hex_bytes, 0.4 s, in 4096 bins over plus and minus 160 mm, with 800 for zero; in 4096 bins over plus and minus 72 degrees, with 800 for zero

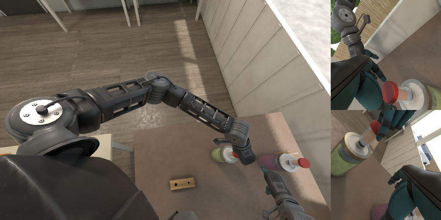R 489 703 -93, 34 94 1, 2 -1 100, 72, tips 15 -12 123, 15 106 123, 7 43 74, -10 41 66. L 361 659 22, 31 94 14, -44 1 90, 38, tips 14 -10 124, 15 -82 126, 7 -44 67, -10 -41 60. Base. Head 52 69. Camera 921, 0 93 36, 100 0 0

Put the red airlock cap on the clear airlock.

80080080080080080040A8008008008008008008008008008008008007EF8127A980080080089A8088338008037CA8018008098388017FB821800800800800800
